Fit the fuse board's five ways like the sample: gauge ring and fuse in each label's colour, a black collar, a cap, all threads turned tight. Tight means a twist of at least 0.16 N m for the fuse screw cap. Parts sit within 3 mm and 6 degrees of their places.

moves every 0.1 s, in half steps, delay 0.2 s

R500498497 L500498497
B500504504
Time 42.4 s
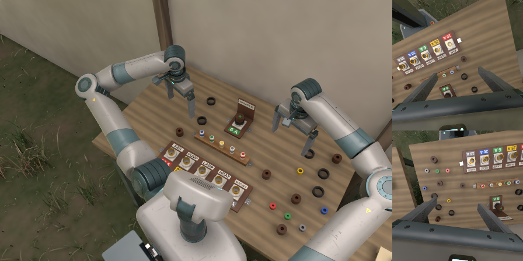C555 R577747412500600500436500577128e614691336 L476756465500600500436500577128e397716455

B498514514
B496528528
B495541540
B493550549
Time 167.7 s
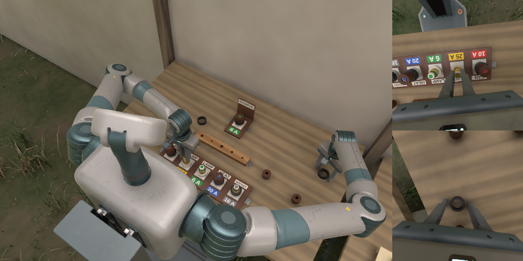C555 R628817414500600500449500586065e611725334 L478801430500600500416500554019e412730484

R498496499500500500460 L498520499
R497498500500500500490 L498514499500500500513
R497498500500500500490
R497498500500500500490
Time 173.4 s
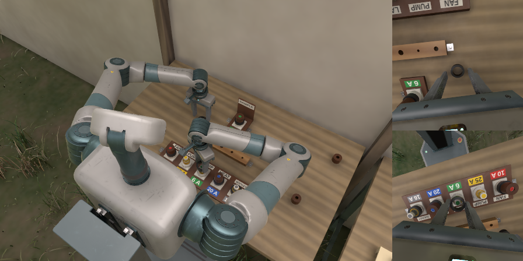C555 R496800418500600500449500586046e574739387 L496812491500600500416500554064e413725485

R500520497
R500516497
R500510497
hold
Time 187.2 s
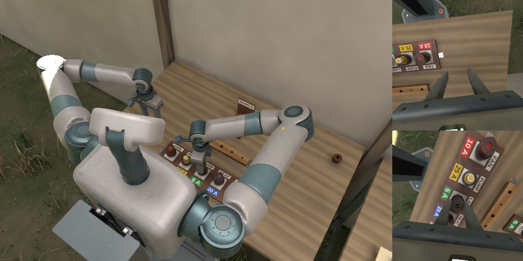C555 R496802418500600500530500595036e572704400 L441789472500600500416500554059e357708474

R500502497500644500500
R500502497500652500500
R500502497500654500500
R500502497500656500500
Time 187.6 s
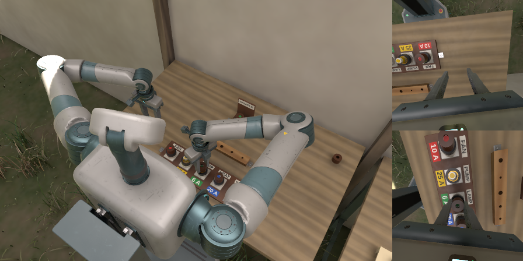C555 R496802418500600500585500552036e574709398 L441789472500600500416500554059e357708474

R500502497500656500500
R500502497500656500500
R501502496500654500500
R501502496500654500500
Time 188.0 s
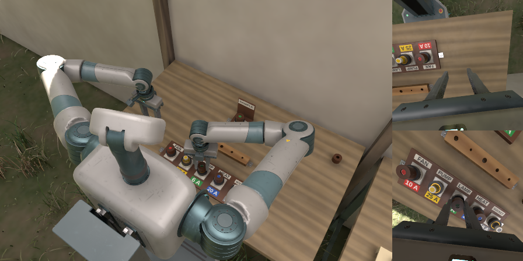C555 R496803418500600500598500482036e576718395 L441789472500600500416500554059e357708474

R501502496500654500500
R501502496500656500500
R501502496500656500500
R500502497500656500500
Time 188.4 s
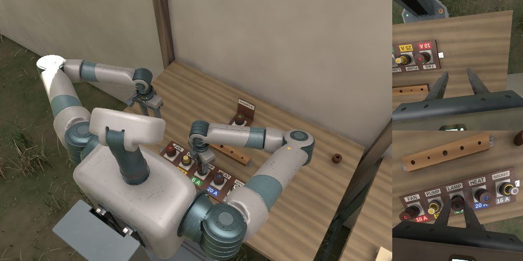C555 R496803418500600500553500415036e576726392 L441789472500600500416500554059e357708474

R500502497500654500500
R500502497500654500500
R500502497500654500500
R500502497500656500500
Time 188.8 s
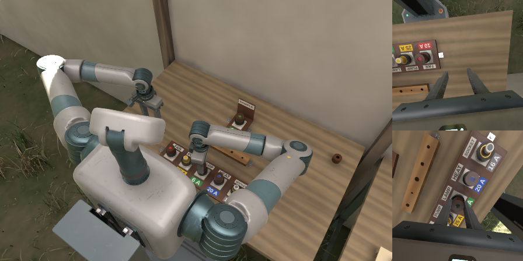C555 R496803418500600500463500407036e575736388 L441789472500600500416500554059e357708474

R500502497500656500500
R500502497500656500500
R500502497500654500500e474566472
R500502497500654500500
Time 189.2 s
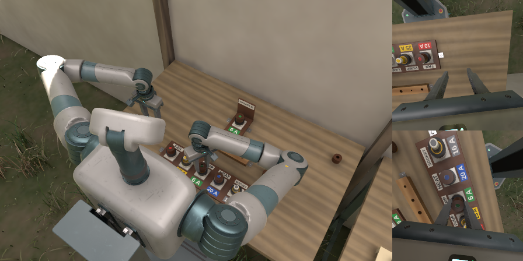C555 R496803418500600500406500465036e573746384 L441789472500600500416500554059e357708474

R500502497500654500500
R500502497500656500500
R500502497500656500500
R500502497500656500500e461558472
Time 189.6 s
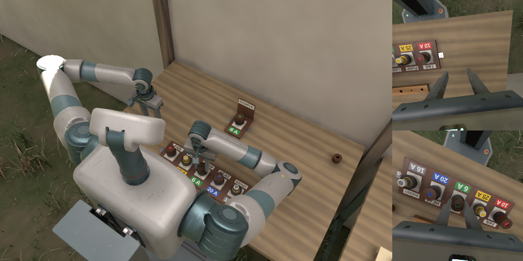C555 R496803418500600500407500536036e568757380 L441789472500600500416500554059e357708474

R500502497500656500500e475536483
R500502497500652500500e489516491
R500502497500636500500e497506498
R500500497500614500500e501502498
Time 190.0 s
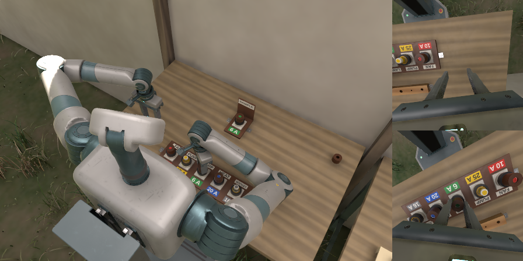C555 R496803418500600500474500597036e562766375 L441789472500600500416500554059e357708474

R500500497500576500500
hold
hold
hold
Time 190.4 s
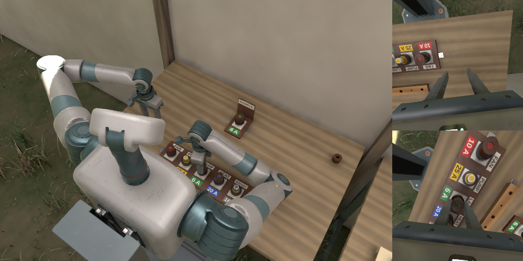C555 R496803418500600500531500595036e561767375 L441789472500600500416500554059e357708474

hold
hold
R500500497500502500510
hold
hold
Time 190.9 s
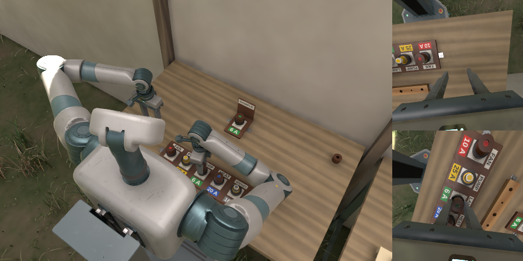C555 R496803418500600500535500594036e561767375 L441789472500600500416500554059e357708474

hold
R501498498500494500500
R500498497502466501500e531460519
R500498497502432501500e558412540 Le503494502
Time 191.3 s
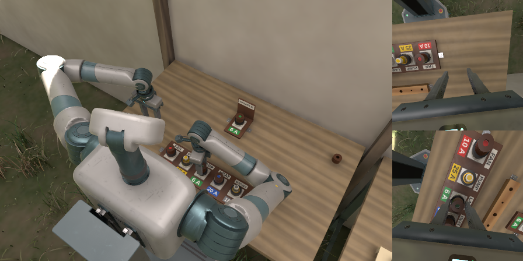C555 R496804418500600500536500593046e561768375 L441789472500600500416500554059e357708474

R502498497500396500500e566392549
R502498497500370500500
R504500495499356502500
R501498496499348502500e531424532
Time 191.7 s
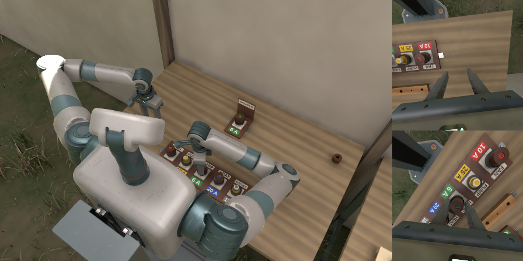C555 R496803418501600500499500600046e567758379 L441789472500600500416500554059e357708474

R501498496499346502500
R500498497500344500500
R500498497500346500500
R500498497500346500500
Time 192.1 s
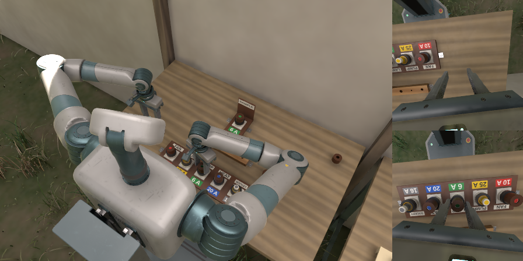C555 R496804418500600500426500568046e573746384 L441789472500600500416500554059e357708474

R501498496500352500500e510436526
R502498497500356500500e510444520
R502498497500358500500e505456517
R501498498500354500500
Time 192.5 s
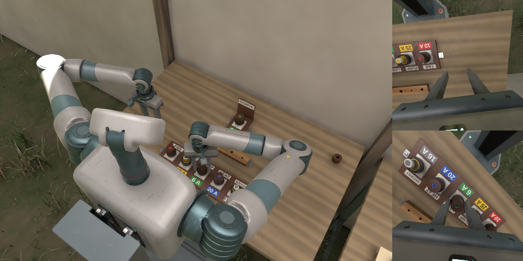C555 R496804418500600500400500492046e575736389 L441789472500600500416500554059e357708474

R501498498500348500500
R501498498500346500500
R500498497500344500500
R501498496500346500500
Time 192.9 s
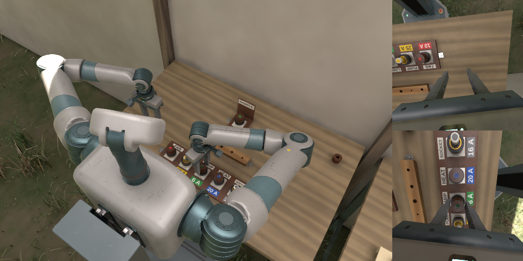C555 R496804418500600500437500423046e576728391 L441789472500600500416500554059e357708474

R502498497500344500500
R501498498500344500500
R500498497500344500500
R500498497500346500500
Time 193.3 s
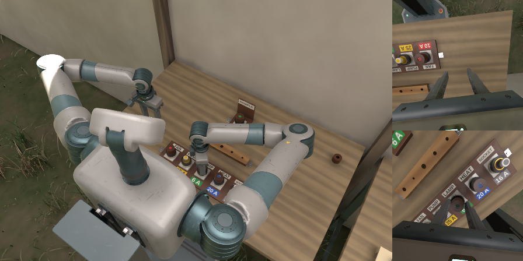C555 R496804418500600500505500400046e576720395 L441789472500600500416500554059e357708474

R500498497500346500500e490444520
R500498497500346500500
R501498498500344500500
R501498498500344500500
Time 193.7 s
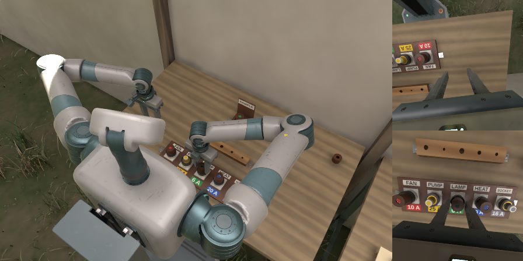C555 R496804418500600500584500446046e574712398 L441789472500600500416500554059e357708474

R501498498500344500500
R501498496499344502500
R501498496500344500500
R501498496500346500500
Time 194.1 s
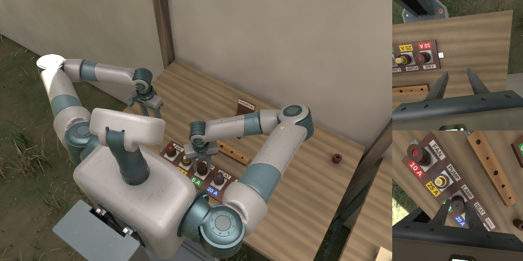C555 R496804418500600500596500527046e572703401 L441789472500600500416500554059e357708474

R500498497500360500500
R500498497500380500500e466432521
R500498497500414500460e452416526
R501498498500448500460
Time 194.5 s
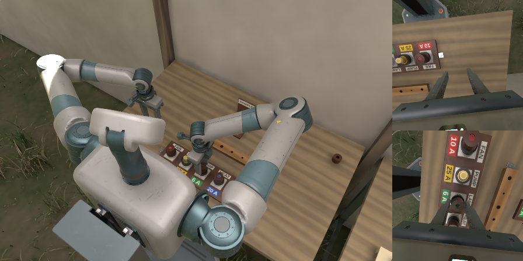C555 R496804418500600500546500589046e569696403 L441789472500600500416500554059e357708474

R500498497500476500464
hold
R500498497500516500500
R500498497500552500500
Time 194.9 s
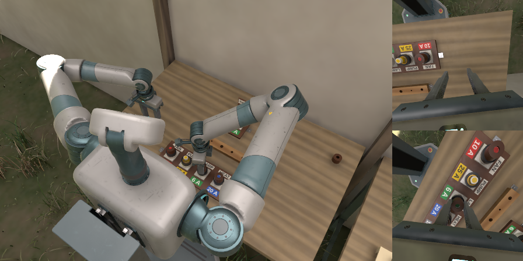C555 R496804418500600500518500598036e563686406 L441789472500600500416500554059e357708474

R500498497500592500500e515522494
R500500497500626500500
R500500497500646500500
R500500497500656500500
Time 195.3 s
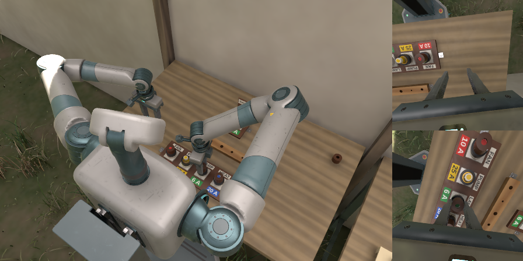C555 R496804418500600500538500592036e564687406 L441789472500600500416500554059e357708474

R500500497500662500500
R500500497500662500500
R500500497500664500500e525544484
R500500497500664500500
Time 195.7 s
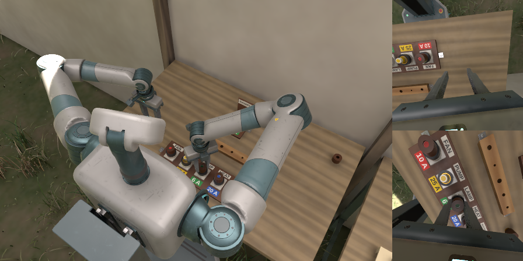C555 R496804418500600500597500525036e568694404 L441789472500600500416500554059e357708474

R500500497500664500500
R500500497500664500500
R500500497500662500500
R500500497500662500500
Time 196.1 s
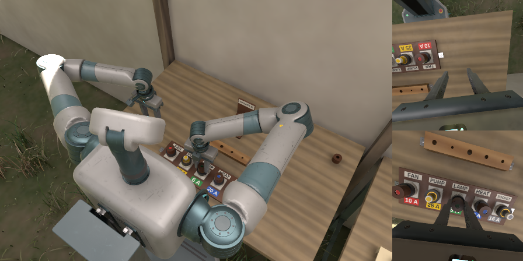C555 R496804418500600500581500441036e571701401 L441789472500600500416500554059e357707474

R500500497500664500500
R500500497500664500500e515550481
R500500497500664500500
R500500497500664500500
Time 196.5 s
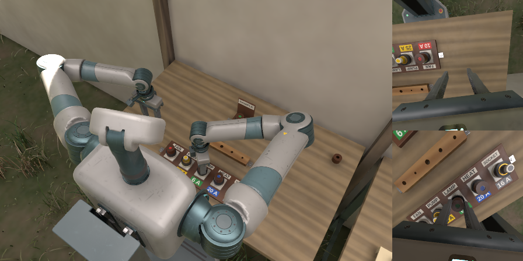C555 R496804418500600500516500401036e574710398 L441789472500600500416500554059e357707474

R500500497500664500500
R500500497500664500500
R500500497500662500500
R500500497500662500500
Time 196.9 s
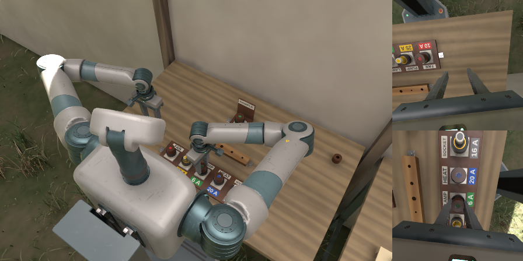C555 R496804418500600500426500433036e576718395 L441789472500600500416500554059e357708474

R500500497500662500500e498562476
R500500497500664500500
R500500497500664500500
R500500497500664500500e493562474
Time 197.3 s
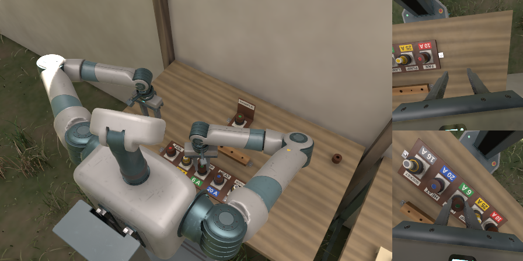C555 R496804418500600500401500515036e576729391 L441789472500600500416500554059e357708474

R500500497500664500500
R500500497500664500500
R500500497500648500500e487560475
R500500497500618500500
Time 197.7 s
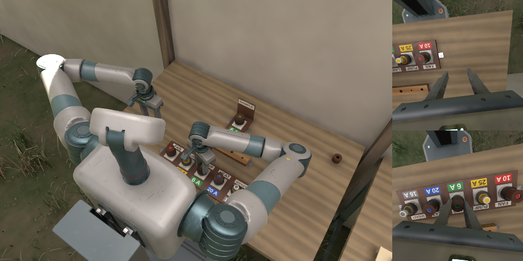C555 R496804418500600500449500586036e575738387 L441789472500600500416500554059e357707474

R500500497500580500500
R500500497500546500500
hold
hold
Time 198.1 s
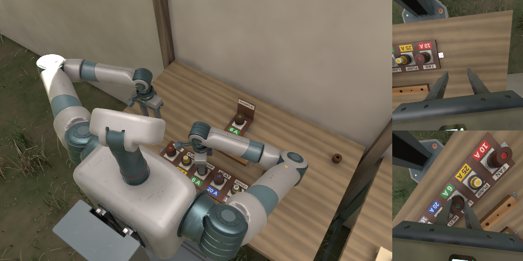C555 R496804418500600500509500600036e573747384 L441789472500600500416500554059e357708474

hold
hold
R500500497500502500510
hold
hold
